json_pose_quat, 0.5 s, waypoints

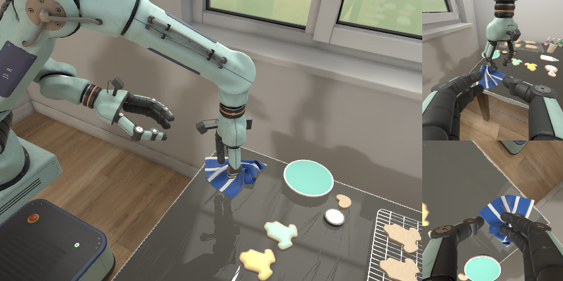R 371 -716 855, 1 1 -100, 78 63 1, 33, tips 0 -29 177, 15 26 178, -15 26 178. L 335 -531 936, 33 -85 -42, -92 -39 5, 40, tips 0 32 177, 15 -31 178, -15 -31 178. Camera -182 -967 1475, 66 36 -66, 49 -87 0
{"right": {"position": [0.371, -0.716, 0.855], "rotation": [0.001, 0.431, 0.902, 0.006], "gripper": 0.033, "thumb": [0.000, -0.029, 0.177], "index": [0.015, 0.026, 0.178], "middle": [-0.015, 0.026, 0.178]}, "left": {"position": [0.335, -0.531, 0.936], "rotation": [0.317, 0.710, -0.454, 0.436], "gripper": 0.040, "thumb": [0.000, 0.032, 0.177], "index": [0.015, -0.031, 0.178], "middle": [-0.015, -0.031, 0.178]}}

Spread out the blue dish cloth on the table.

{"right": {"position": [0.367, -0.729, 0.838], "rotation": [0.003, 0.461, 0.887, 0.005], "gripper": 0.032, "thumb": [0.000, -0.028, 0.176], "index": [0.015, 0.027, 0.178], "middle": [-0.015, 0.027, 0.178]}, "left": {"position": [0.322, -0.567, 0.930], "rotation": [0.336, 0.664, -0.480, 0.464], "index": [0.015, -0.030, 0.178], "middle": [-0.015, -0.030, 0.178]}}
